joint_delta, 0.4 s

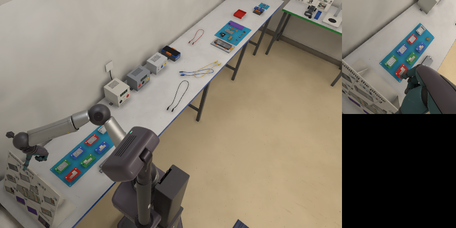R joints 3 51 60 74 128 -82 -41, 566 268 326, 1 48 -88, 14 -87 -48, 70, tips 15 -12 123, 15 102 125, 6 43 75, -10 40 67, -21 39 60. Torso joints 836. Base. Camera -288 440 1612, 30 -53 -79, -81 -58 8

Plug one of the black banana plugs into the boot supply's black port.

R504498501504501502499501t500500500i500503499m500501500r500500499l500500500 B492467500
